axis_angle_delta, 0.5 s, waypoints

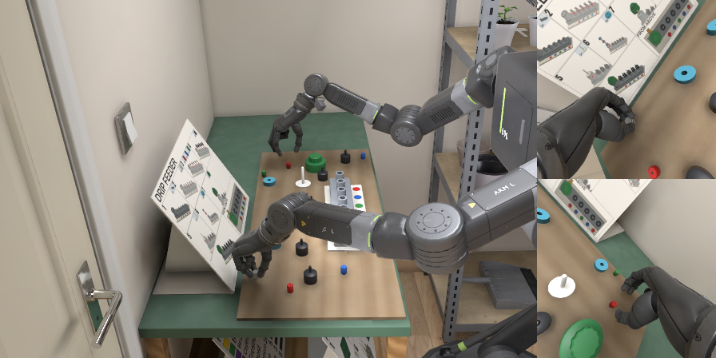R 572 -468 75, 0 0 -100, 98 21 0, 38, tips 15 20 124, 24 73 126, 7 73 125, -10 40 66, -22 39 59. L 657 91 43, 0 0 -100, -88 47 0, 6, tips 15 -36 124, 24 -56 125, 6 -58 126, -10 -40 63, -21 -39 56. Base. Camera 565 1095 843, 4 -87 -49, -100 -1 -7

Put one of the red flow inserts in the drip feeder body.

right position: 0.0 0.0 0.0; gripper: 3.8; thumb: 0.0 0.0 0.0; index: 0.0 0.0 0.0; middle: 0.0 0.0 0.0; ring: 0.0 0.0 0.0; little: 0.0 0.0 -0.1
left position: -7.0 -10.6 2.1; rotation: 0.11 -0.04 -0.99 1.4; gripper: 0.0; thumb: 0.1 -1.4 -0.5; index: -0.2 0.7 -0.3; middle: -0.1 0.8 -0.4; ring: 0.0 -0.1 -0.5; little: 0.0 -0.1 -0.4
base: 0.0 0.0 0.0
